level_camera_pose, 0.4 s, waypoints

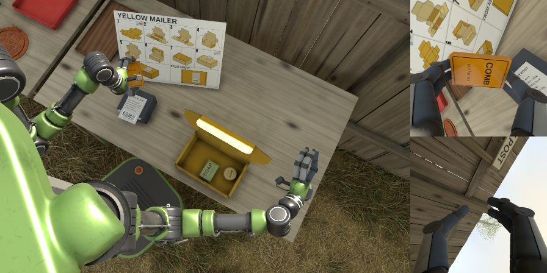R 342 1025 222, 33 -27 91, -63 -78 0, 32, tips 0 -25 145, 12 24 147, -12 23 146. L -267 1147 558, 21 77 61, 14 59 -80, 90, tips 0 55 145, 12 -52 146, -12 -52 147. Base. Camera 2179, 0 96 27, 100 0 0
R585756306533473591437422500032t500500500i500500500m500500500 L433787389521577561514559420090t500500500i500500500m500500500 B500500500

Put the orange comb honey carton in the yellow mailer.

R585756305533473591437422500031 L453786368558567548451575454075t500491501i500507500m500507501
